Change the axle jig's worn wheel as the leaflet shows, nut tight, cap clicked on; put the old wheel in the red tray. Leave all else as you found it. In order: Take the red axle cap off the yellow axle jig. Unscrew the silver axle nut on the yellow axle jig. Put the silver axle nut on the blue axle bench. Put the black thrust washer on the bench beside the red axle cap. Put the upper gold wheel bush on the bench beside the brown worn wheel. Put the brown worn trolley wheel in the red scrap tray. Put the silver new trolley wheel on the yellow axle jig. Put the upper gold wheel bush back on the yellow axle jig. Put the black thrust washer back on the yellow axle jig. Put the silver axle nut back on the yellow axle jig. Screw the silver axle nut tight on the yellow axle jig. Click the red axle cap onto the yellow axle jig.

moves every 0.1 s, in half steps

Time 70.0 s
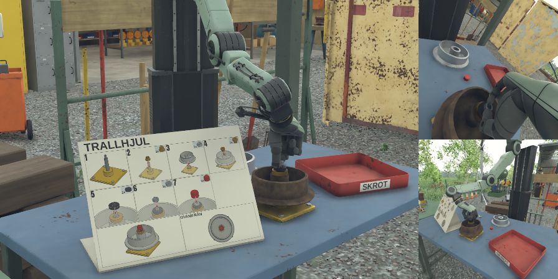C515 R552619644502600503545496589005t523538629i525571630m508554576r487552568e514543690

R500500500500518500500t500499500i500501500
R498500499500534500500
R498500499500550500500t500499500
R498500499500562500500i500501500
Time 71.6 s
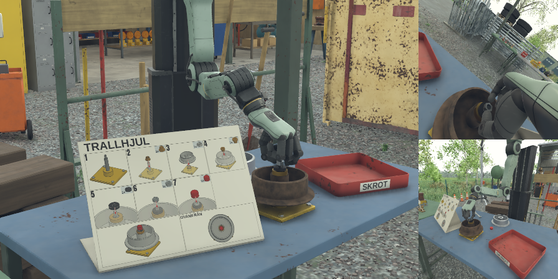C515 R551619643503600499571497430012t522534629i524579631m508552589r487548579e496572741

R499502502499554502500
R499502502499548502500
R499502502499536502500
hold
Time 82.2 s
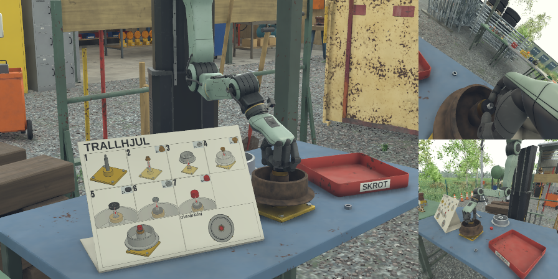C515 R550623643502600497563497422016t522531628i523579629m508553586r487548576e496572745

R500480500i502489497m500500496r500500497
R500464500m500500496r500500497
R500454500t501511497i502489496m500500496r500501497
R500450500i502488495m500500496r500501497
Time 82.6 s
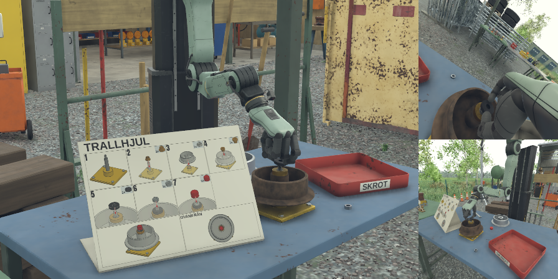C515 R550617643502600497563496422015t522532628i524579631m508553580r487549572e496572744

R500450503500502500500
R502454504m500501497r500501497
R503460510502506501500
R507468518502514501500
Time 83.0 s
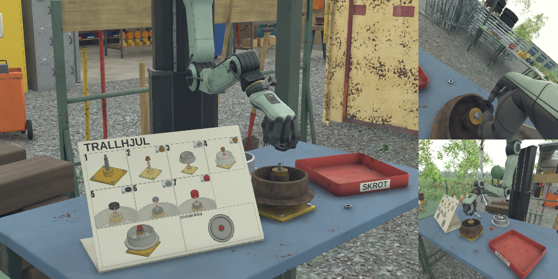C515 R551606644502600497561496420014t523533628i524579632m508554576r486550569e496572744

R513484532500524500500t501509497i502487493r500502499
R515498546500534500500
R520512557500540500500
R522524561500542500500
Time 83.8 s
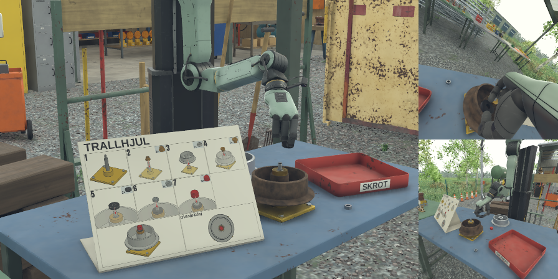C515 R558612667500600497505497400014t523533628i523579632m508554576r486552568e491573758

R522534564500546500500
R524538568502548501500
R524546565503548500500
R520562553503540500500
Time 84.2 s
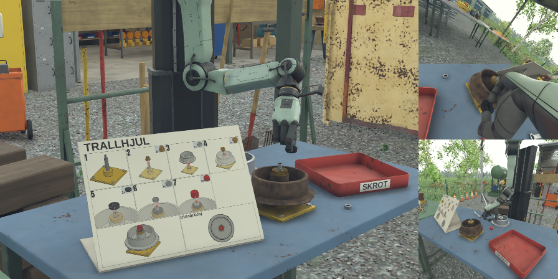C515 R563620682500600495469496405014t523533628i523579632m508554576r486552568e494573757

R514582541502530501500t500508497i502488493
R508594523503516500500
R501596508503506500500
R500582500
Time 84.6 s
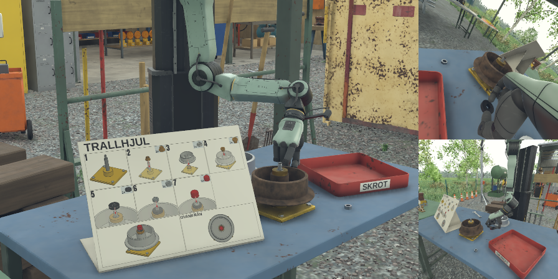C515 R565640687498600496456496411014t523533628i523579632m508554576r486552568e498573755

R500564500
R500548500
R500532500
R500514500
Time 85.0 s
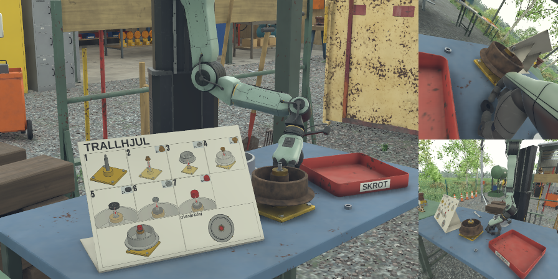C515 R565651687498600496456496410014t523533628i523579631m508554576r486552568e500573754

hold
R499506502
hold
Rt499505499i501491497
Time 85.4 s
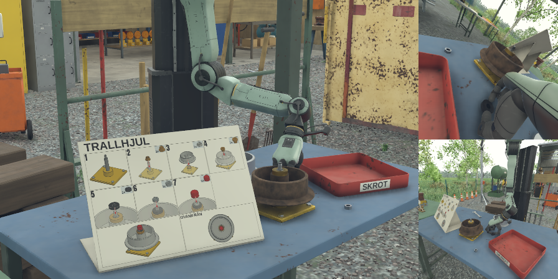C515 R565651687499600496456496410015t523533628i523580630m508554576r486552568e500573754

Rt500501500i500498500
Rt500499500i500501500
hold
Rt500499499i500501500
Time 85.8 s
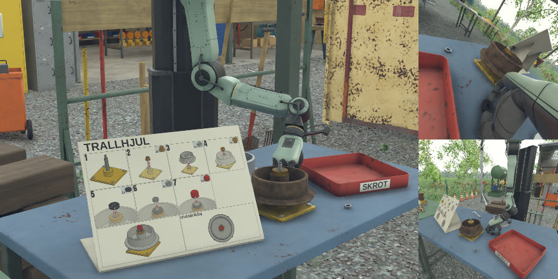C515 R565652687499600496456496410016t523532628i523581630m508554576r486552568e500573754

Rt500499500i500501501
R500498500t500496501i499504501
R500478500t500493501i499507500m500499505r500498504
R500456500t499494500m500498508r500497507
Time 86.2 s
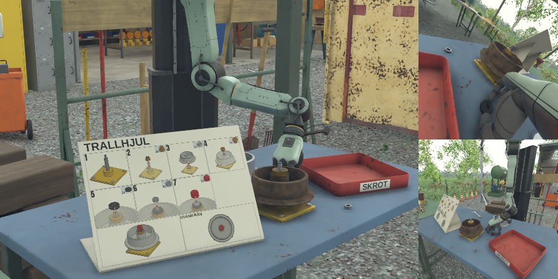C515 R565650687499600496456496410023t523527629i522585631m508553577r487551568e500573754

R500436500t500498500i500502500m500498509r500497508
R500424500t500501500m500500507r500499507
R500418500t500501500i500499500m500501505r500500505
R500416500m500501503r500500503
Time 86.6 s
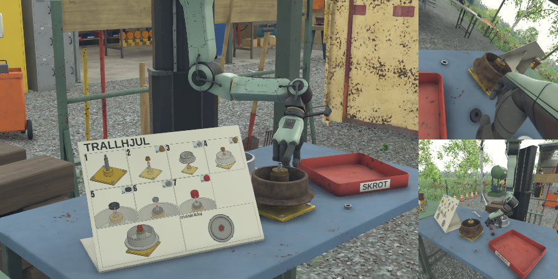C515 R565634688499600496456496410025t522525629i522587631m508552588r487549578e497573755

R500418500
R500426500m500500501
R501444498
R501464498
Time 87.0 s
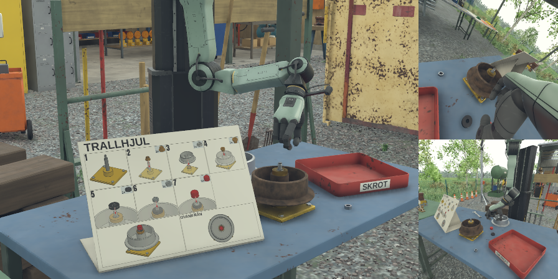C515 R565618688499600496456496410025t522525629i522587631m508552589r487549579e498573755

R500482500
hold
hold
hold
Rt500499502i500502504m500500502
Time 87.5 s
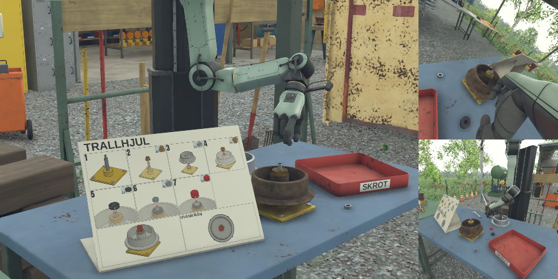C515 R565616688499600497456496410025t522525629i522587631m508552589r487549579e498573755

Rt500492512i501512514m499503519
Rt501478519i501526518m498521544
Rt500468515i504528513m500557554
Rt498473506i506520504m501560537
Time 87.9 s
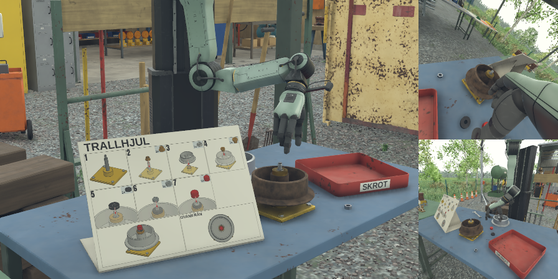C515 R565616688499600497456496410087t523498649i525617650m506590645r487549579e498573755

Rt497485500i507508500m502549513
Ri505505499m501524501
Rt499497499i503504499
Ri501503500
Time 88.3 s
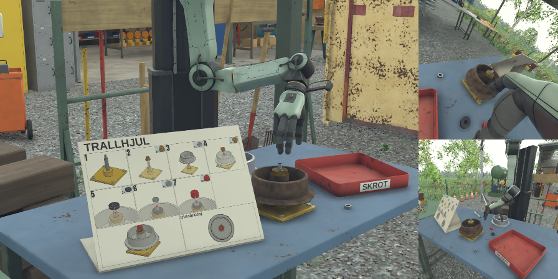C515 R565616688499600497456496410115t520488648i531625649m508625650r487549579e498573755

hold
hold
hold
hold
R500480497t500509502i500494501m500496501
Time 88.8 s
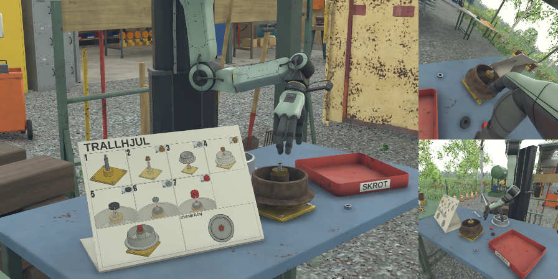C515 R565615688498600497456496410115t520487647i531625649m508625650r487549579e498573755

R497460488t500513502i500491501m500492501
R485462454501500498500t500514501i500489500m500490500
R472476417503500500500t499512500i500490500m500489500
R466484395503500500500t499510500i500490500m500490500
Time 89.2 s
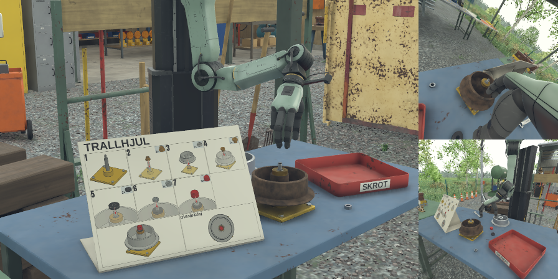C515 R561608675499600498456498410088t519505649i531610650m508612650r487549579e501573752

R462488387t500510500i500490500m500489500
R461488386500500500500t500510500i500490500m500489500
R463490392500500500500t500509500i500490500m500489500
R472500414500500500500t500502500i500496500m500494500
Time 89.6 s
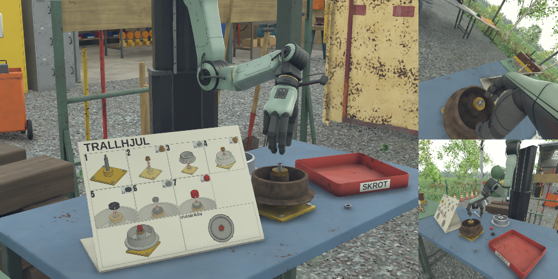C515 R553606651500600500456500410063t519516649i531597650m508599650r487549579e506571742

R480514440t500502500i500495500m500495500
R489526464498500499500t500502500m500496500
R493536482t500501500i500498500m500498500
R498540493t501512498i499493499m500493498r500500498
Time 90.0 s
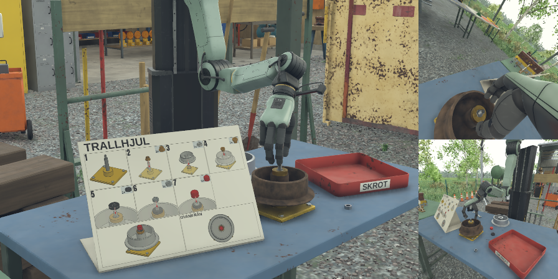C515 R551613644500600501456501410058t519518649i531594650m508595650r487549579e507570738

R500544500t500501500i500499500m500499500r500500501
R500542500r500500501
R500536500
R500520500
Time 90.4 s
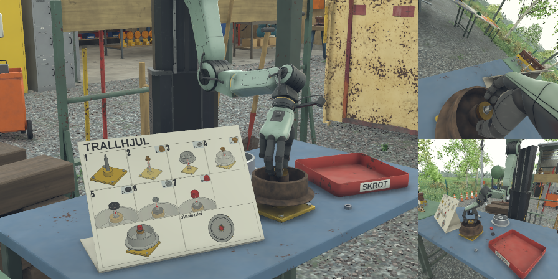C515 R551621644500600501456500410055t519519649i531593650m508594650r487549580e506570739

hold
hold
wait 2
Rt500504500i500496500m500496500
R499500502t500507500i500492500m500492500
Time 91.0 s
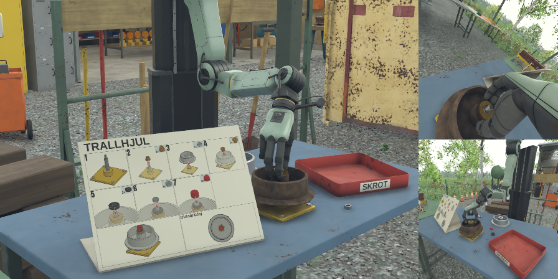C515 R551621644500600500456500410054t519519649i531592650m508593650r487549580e506570739

Rt500510500i500490500m500490500
Rt500511500i500489500m500489500
Rt500511500i500494500m500494500
Rt500501499i500498499m500498499
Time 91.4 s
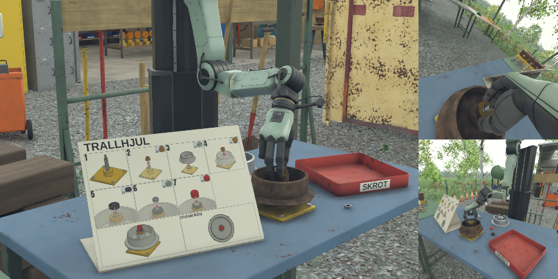C515 R551621644500600500456500410037t519527650i531583651m508584651r487549580e506570739

R500502500t501507497i499496498m500496497r500500498
Rt501513497i499492498m500493497r500500496
Rt502515497m500492497
R500496500t502515497r500500496
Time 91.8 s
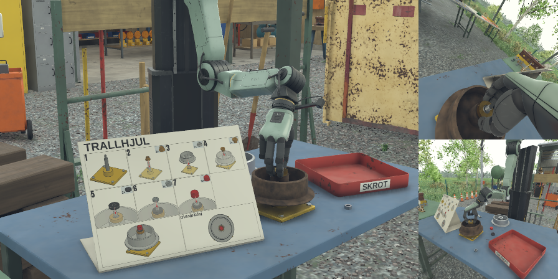C515 R551621644500600500456500410036t519528648i531583650m508584650r487549576e506570739

R500478500t502515497i499492498m500491497r500500497
R500458500r500500497
R500446500m500493498r500501497
R500442500
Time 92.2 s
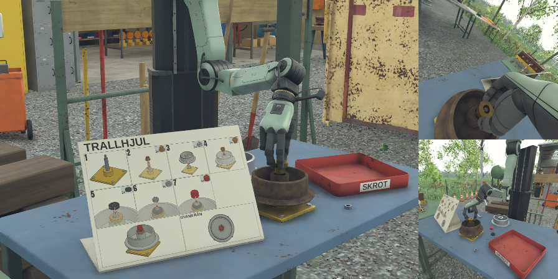C515 R551614644500600500456500410035t519528649i531582650m508582649r487549572e506570739

R500440500r500501497
R496442502502502501500
R488452506502508501500r500501497
R476466512500514500500
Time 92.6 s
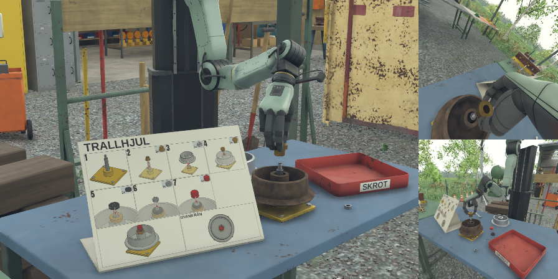C515 R550602644500600500454500411035t519528649i531582650m508582649r487550569e508569737

R455488526500524500500
R434510538500536500500
R418526546502544501500
R410536550502548501500
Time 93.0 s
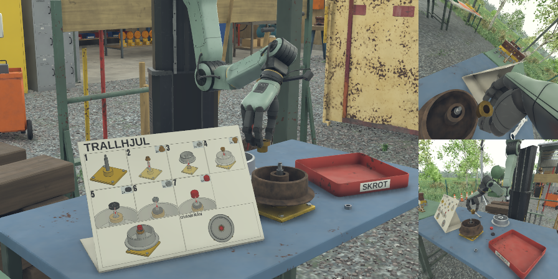C515 R536603652501600500433501426035t519528649i531582650m508582649r487551568e503571742

R409542552502550501500
R414548548502548501500
R430560540500538503500
R448574529500528503500
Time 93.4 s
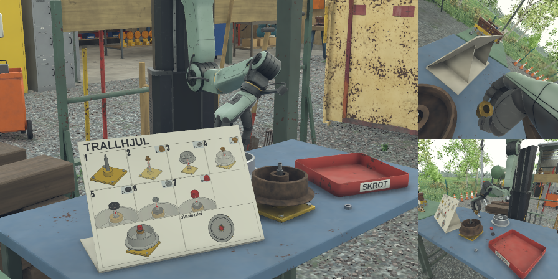C515 R518614662501600500412501453035t519528649i531582650m508582649r487551568e496573751

R471590516502516501500
R488598506500506500500
R498588503
R502570501
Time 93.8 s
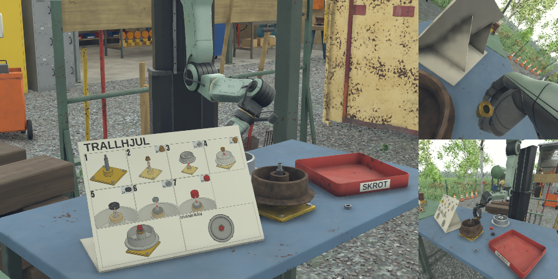C515 R513634664500600501408501460035t519528649i531582650m508582649r487551568e494573753

R502552501
R500536500
R500518500
R500504500500500500500
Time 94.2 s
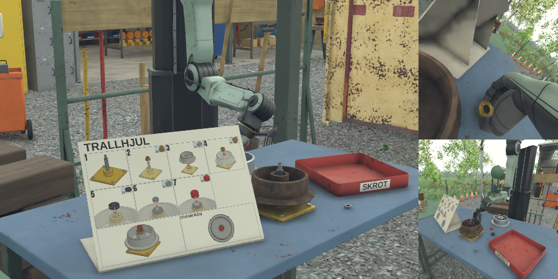C515 R514643664500600500409500460035t519528649i531582650m508582649r487551568e494573752

Rt503515496i498492498r500501499
hold
Rt502512498i499494499m500495499
Rt500504500i500498500m500498500r500499501
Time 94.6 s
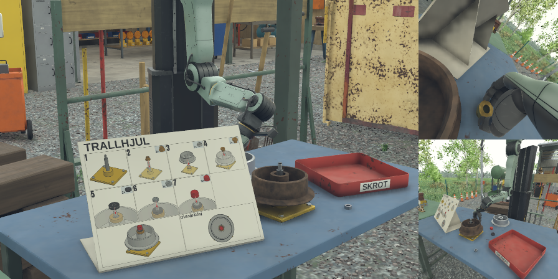C515 R514643664500600500409500460035t520528648i531583650m508582649r487552567e494573752

Rt499500500i501500500m500501500
R500502500t499500500
Rt499499500i500501500m500501500
Rm500501500
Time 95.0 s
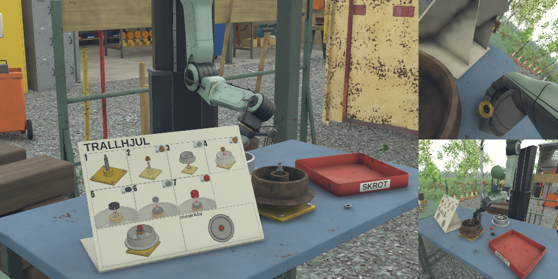C515 R514643664500600500409500460039t519526649i532584650m508583650r487551568e494573752

R500496500t500497500i499503500m500503500
R500478500t500493500i499508500m500508500r500499503
R500458500t500491500i500510500m500510500r500499506
R501442498500498500500t500491500i500510500m500511500r500498508
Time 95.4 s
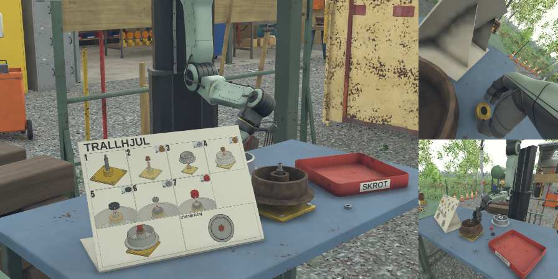C515 R514638664500600500409500460053t519520649i531591650m508591650r487550571e494573753

R505434496500492500500t500495500r500499507
R517440488500476500500r500499505
R528450479502460501500r500500503
R539460472502446501500
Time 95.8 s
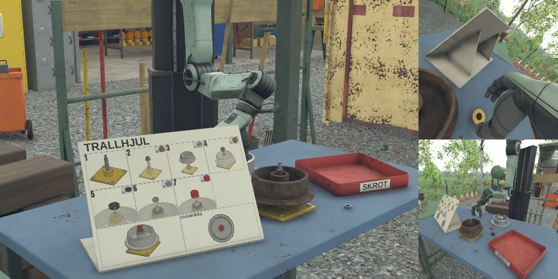C515 R517625662500600501417500444064t519515649i531597650m508598650r487548579e493573754

R546466465500434500500
R549468464498428499500
R552468467498428499500
R555466466498430499500
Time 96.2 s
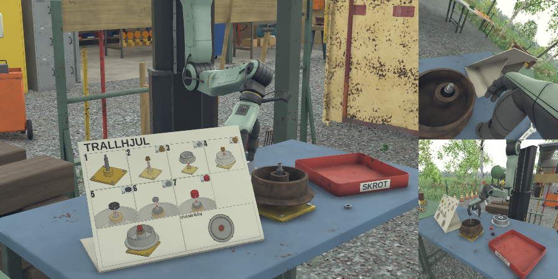C515 R528618654499600501457501410064t519514649i531597650m508598650r487548579e493573755

R557466468498430499500
R557468470500430497500
R558470473500432497500
R558470473500432497500
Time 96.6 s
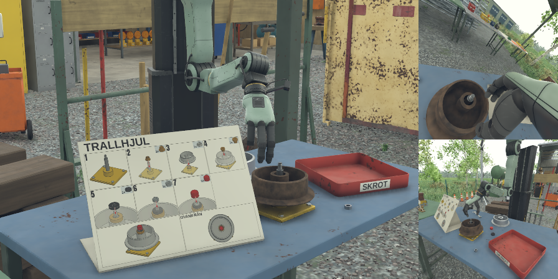C515 R541611648499600501509501400064t519514649i531597650m508598650r487548579e495573751

R556478475500434497500
R542510481500450497500
R526548489500470497500
R514566495500486497500
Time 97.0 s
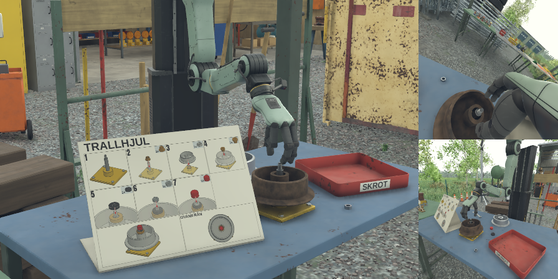C515 R550613644499600500546501411064t519514649i531597650m508598650r487548579e497572745

R503568500
R499558502
R499548502
R500542500
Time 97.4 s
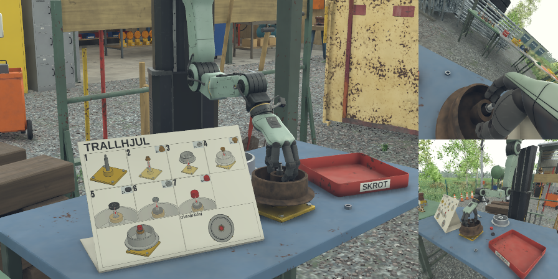C515 R551625644499600500547501412064t519514649i531597650m508598650r487548579e496572746

R500536500
R500520500
hold
R500502500
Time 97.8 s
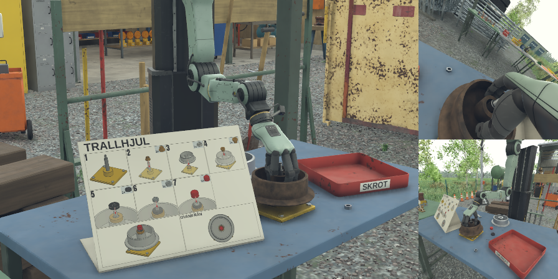C515 R551630644500600500547500412063t519514649i531597650m508597650r487548579e496572746

hold
Rt500502500i500498500m500499500
R501500498t500505500i500495500m500496500
Rt500505500i500495500m500495500
